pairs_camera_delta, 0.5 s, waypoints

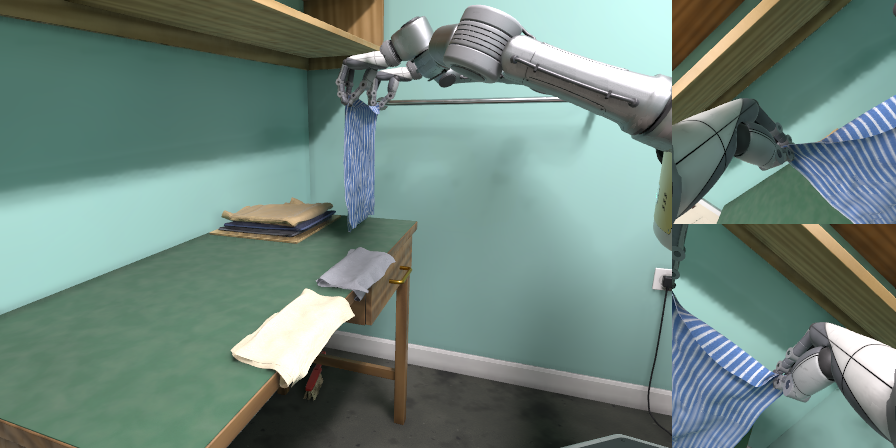R 119 -365 1375, -38 85 36, -86 -47 20, 0, tips 17 40 133, 25 51 135, 5 52 136, -12 52 132. L 32 -329 1174, -37 84 39, 84 49 -25, 0, tips 18 -45 135, 26 -56 136, 7 -51 135, -11 -51 131. Base. Camera 1171, -1 -97 -25

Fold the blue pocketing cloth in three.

R: position x=+28 y=+24 z=-6 rotation rx=-0.4 ry=+0.1 rz=-0.4 thumb thumb_x=+5 thumb_y=+41 thumb_z=-22 index index_x=-7 index_y=-23 index_z=-13 middle middle_x=+0 middle_y=-14 middle_z=-9 ring ring_x=+0 ring_y=+1 ring_z=+0 | L: position x=+29 y=+23 z=-6 rotation rx=+0.0 ry=+0.2 rz=-0.7 thumb thumb_x=+7 thumb_y=-45 thumb_z=-26 index index_x=-9 index_y=+28 index_z=-15 middle middle_x=-2 middle_y=+13 middle_z=-8 ring ring_x=+0 ring_y=+0 ring_z=+0 | base forward=+0 left=+0 turn_left=+0.0
